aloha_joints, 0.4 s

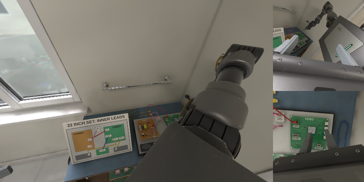R joints -1 110 -86 108 17 -11 108, 178 -706 163, 33 -20 -92, -32 -94 9, 35. L joints 40 52 -15 140 -44 37 -66, 309 128 534, -26 -96 -7, -90 21 38, 110. Torso joints 856. Base. Head -46 38. Camera 110 -62 785, 55 -57 -61, -72 -70 0
[0.702, 0.910, -0.269, 2.451, -0.760, 0.653, -1.157, 1.00, -0.020, 1.914, -1.504, 1.890, 0.291, -0.184, 1.877, 0.32, 0.856, 0.000, 0.000, 0.000, -0.798, 0.661]

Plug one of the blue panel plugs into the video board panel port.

[0.703, 0.909, -0.270, 2.450, -0.761, 0.652, -1.156, 1.00, -0.151, 1.865, -1.282, 1.615, -0.217, 0.203, 1.974, 0.32, 0.856, 0.000, 0.000, 0.000, -0.798, 0.661]
